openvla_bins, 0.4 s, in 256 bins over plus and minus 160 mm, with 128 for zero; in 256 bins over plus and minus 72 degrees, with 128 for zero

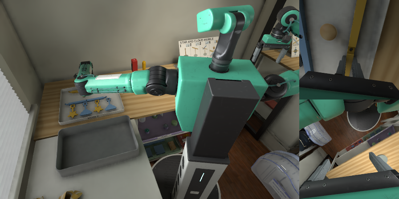R 598 -205 892, -2 75 66, -100 -7 6, 110. L -459 -85 1391, -2 75 67, -23 -65 72, 17. Base. Camera 890, 2 -75 -66

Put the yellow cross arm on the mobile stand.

128 128 128 128 128 128 255 152 95 103 128 128 128 1 128 128 128
